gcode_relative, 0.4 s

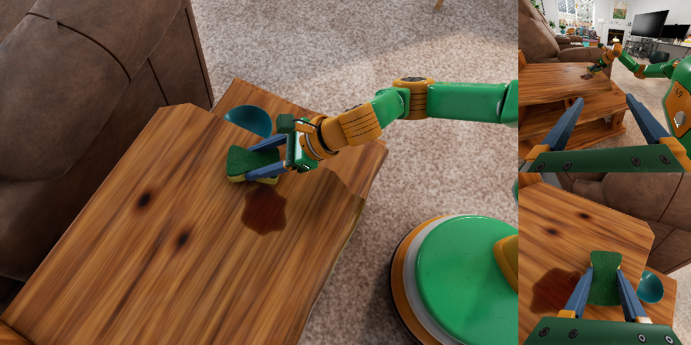R 515 -312 626, 68 -28 -68, -37 -93 1, 41. L 291 106 748, 31 -91 -27, -91 -37 18, 80. Camera 576 12 1316, -9 -40 -91, -95 30 -4

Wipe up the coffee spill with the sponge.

T1 G91 G1 X1.5 Y8.6 Z-1.2 A-0.1 B0.0 C0.9 S38.6
